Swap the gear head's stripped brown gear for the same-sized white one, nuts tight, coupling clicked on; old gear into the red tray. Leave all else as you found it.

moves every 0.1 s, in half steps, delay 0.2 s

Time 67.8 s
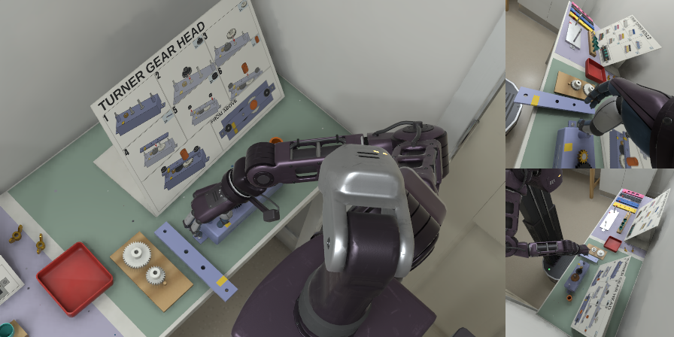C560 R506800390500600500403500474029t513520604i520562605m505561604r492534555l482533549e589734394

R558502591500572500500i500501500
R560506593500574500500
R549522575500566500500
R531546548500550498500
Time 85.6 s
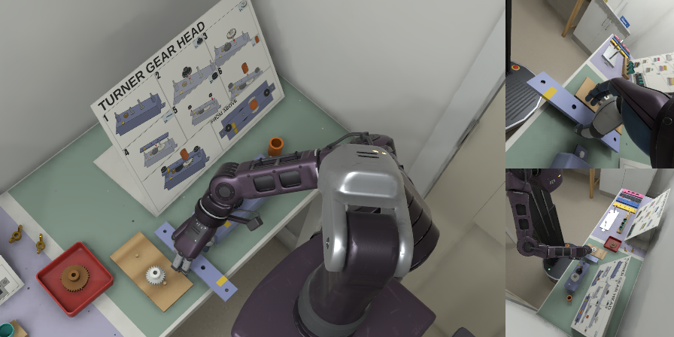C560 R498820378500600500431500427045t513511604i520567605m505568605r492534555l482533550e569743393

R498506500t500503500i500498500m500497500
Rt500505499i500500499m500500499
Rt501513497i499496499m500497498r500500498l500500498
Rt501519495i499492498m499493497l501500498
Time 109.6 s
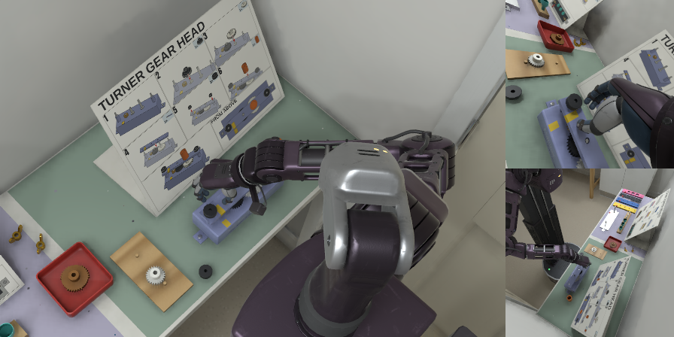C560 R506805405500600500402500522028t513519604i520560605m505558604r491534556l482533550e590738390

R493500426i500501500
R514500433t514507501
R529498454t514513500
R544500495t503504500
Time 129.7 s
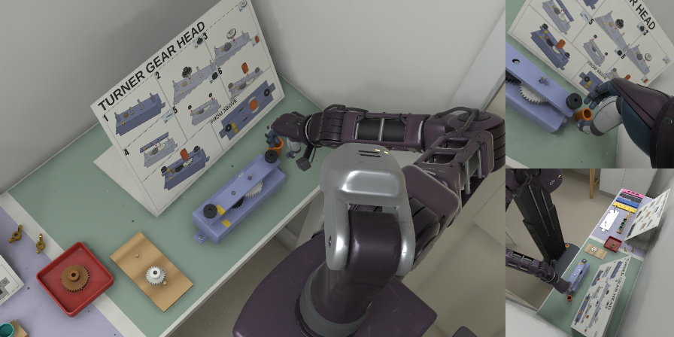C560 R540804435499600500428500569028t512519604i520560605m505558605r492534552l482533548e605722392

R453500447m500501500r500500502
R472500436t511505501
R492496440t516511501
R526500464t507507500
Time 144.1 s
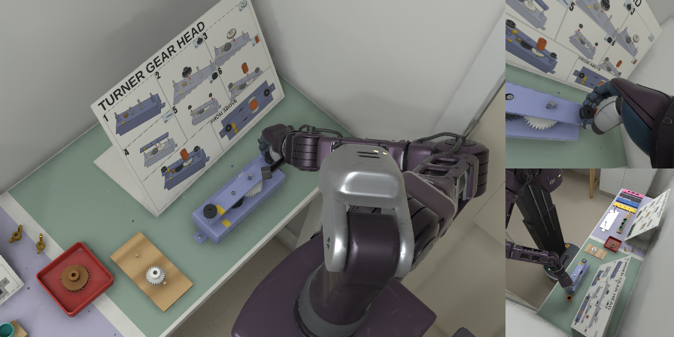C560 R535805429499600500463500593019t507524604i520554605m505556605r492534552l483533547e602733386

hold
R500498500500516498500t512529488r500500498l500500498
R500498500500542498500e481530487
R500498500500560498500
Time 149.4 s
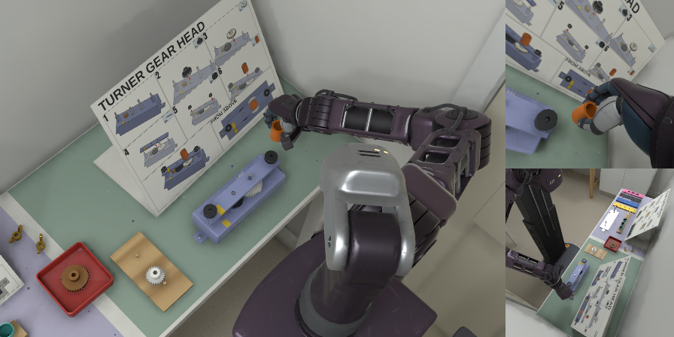C560 R538800443500600501441500581023t513521604i520556605m505557605r492534548l482534543e601722394

R446494399498464500500r499501499l500501500
R455504421500470500500
R469516448500478502500
R482520471500488502500
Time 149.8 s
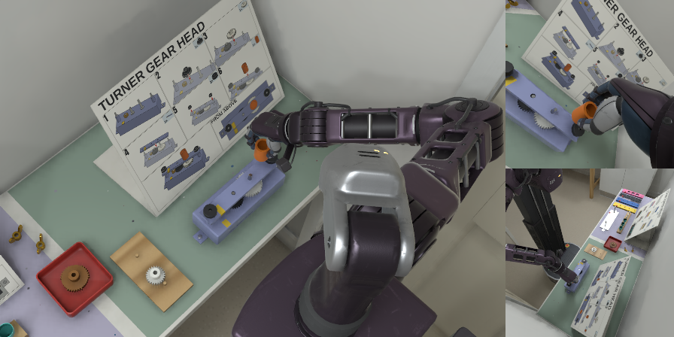C560 R528793425501600500423500564023t513521604i520556605m504556605r492535547l482534543e603718394

R493514488498494500500
hold
hold
hold
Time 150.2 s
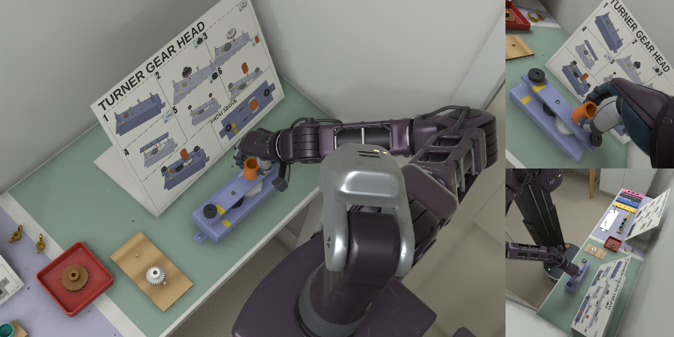C560 R524796418500600500417500556023t513521604i520556605m504556605r491535547l482535543e602722393

R498504498
R498508498500500502500
R498510498
R500508498
R500508498t501524492r500501500
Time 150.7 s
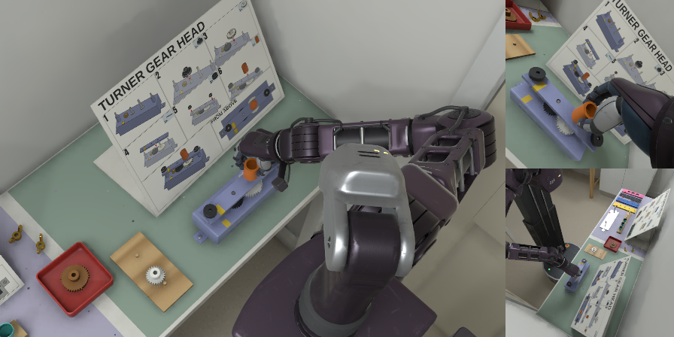C560 R524797418500600500417500556023t513521604i520556605m504556605r491535547l482535543e602722393

R500508498
R498506498
hold
hold
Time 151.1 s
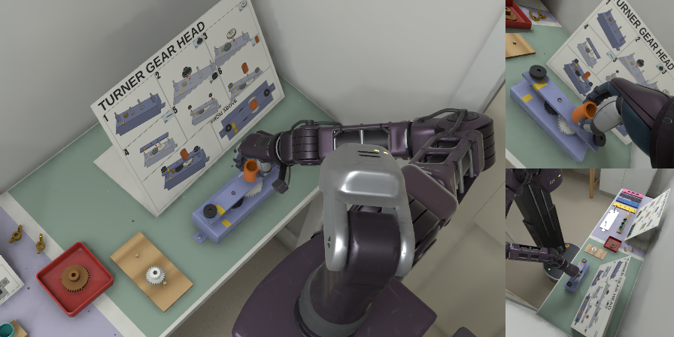C560 R524799418499600500417499556023t512521604i520556605m504557605r491536547l482535543e602723393

hold
R500510498t503529489i497484495m500485494
R500516498500500498500t504530487i497483494
R500522498t504531487
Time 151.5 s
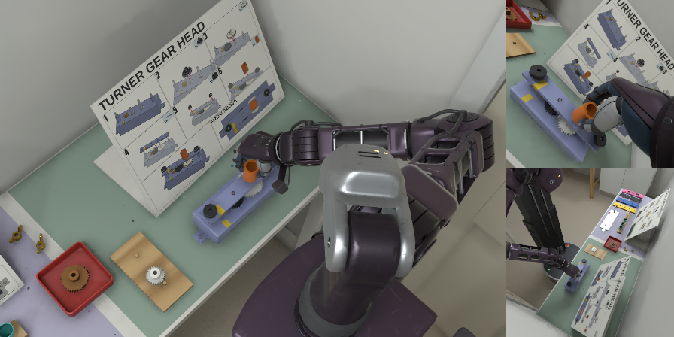C560 R524799418499600500417499556023t511521604i520556605m504557605r491536547l482535543e602724393

R500524498m500484493
R500524498
R500526498
hold
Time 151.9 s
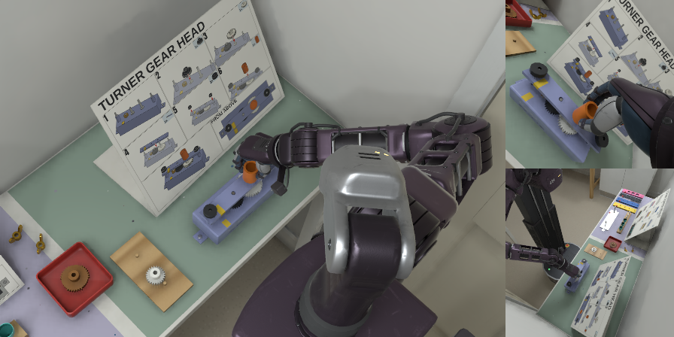C560 R524801418499600500417499555022t511521604i519556605m504556605r491536547l482535543e601725392

R502518498
hold
hold
R502506498
R502494498
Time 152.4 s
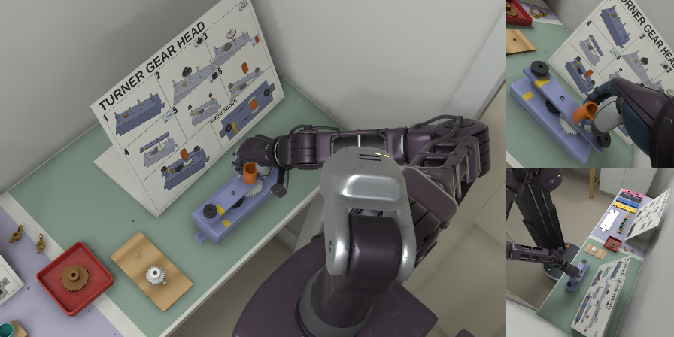C560 R524802418499600501417499555022t511521604i519555605m504556604r491536547l482535543e601726392

R500494498
hold
R500496498
hold
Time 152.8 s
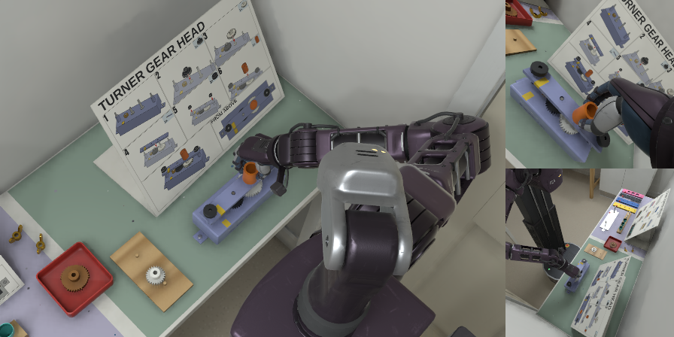C560 R524801418500600500417500556023t511521604i519556605m504556605r491536547l482535543e601725392

hold
R500498498t502516496i499492498m500492497
R500500498t500501500i500500501m500499500
Rt500498500i500502500m500502500
R500496498t500500499i500500499m500501500
R500466498t500498499i500502499m500502499
R500428498t500496500i500503500m500503500
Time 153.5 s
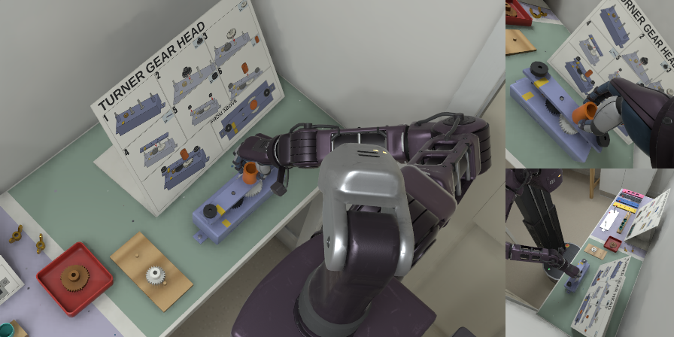C560 R524801418500600500417500556026t511519604i520558606m504558605r491536547l482535543e601725392

R508400492t501483500i499517500m500517500r500498502l501498502
R517398485t501479501i500523500m501521501r500498503l500499502
R536430472i500518500m501517500r500498506l500498504
R548464465t501492500i500508499
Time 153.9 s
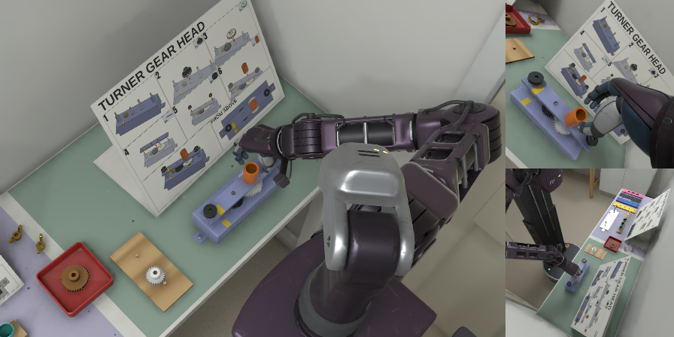C560 R525790418500600500417500556037t511514604i520563606m504564605r491536548l482535543e604717395

R538490470i500501500
Rr500500502l501500501
Rr500500502l501500501
Rl501500501
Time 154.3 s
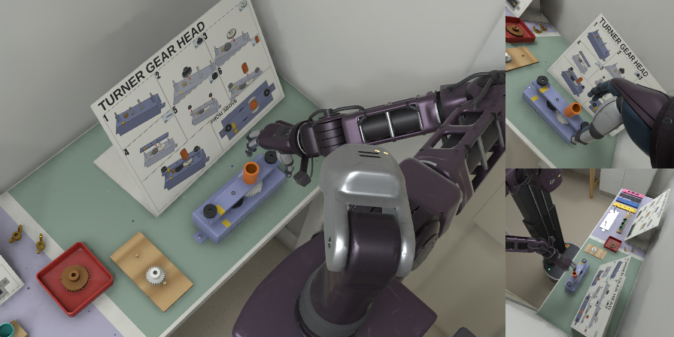C560 R532781413500600500417500556071t512498604i520581605m505581606r491534553l482533547e608701397

Rl500500501
Rl500500502
hold
hold
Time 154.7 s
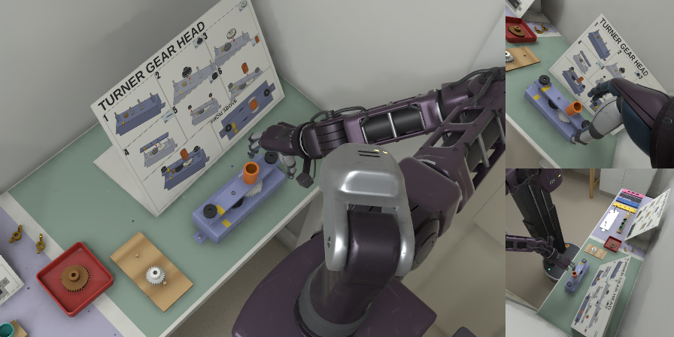C560 R533781412500600500417500556071t512498604i520581606m505581606r491534555l482533548e609700397

hold
hold
hold
hold
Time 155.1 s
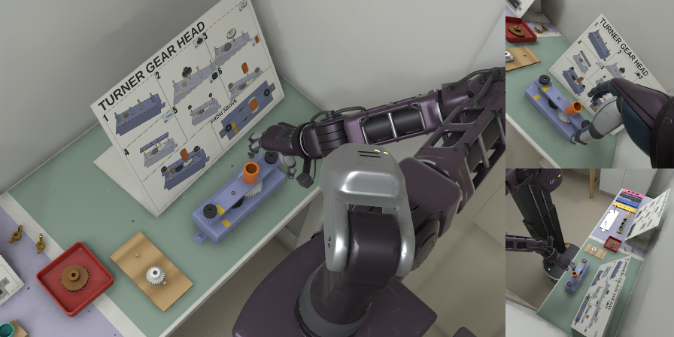C560 R533781412500600500417500556071t512498604i520581606m505581606r491534555l482533550e609700397

hold
hold
hold
hold
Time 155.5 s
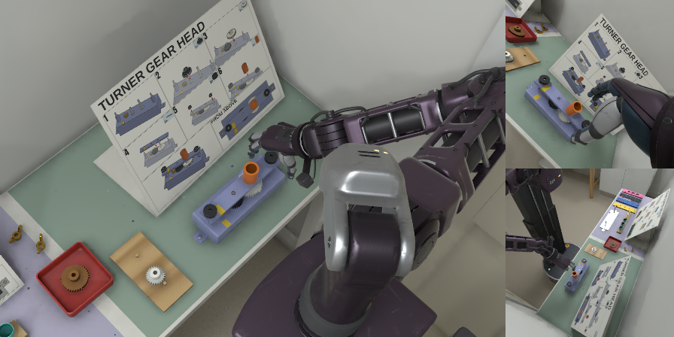C560 R533781412500600500417500556071t512498604i520581606m505581606r491534555l482533550e609700397

done
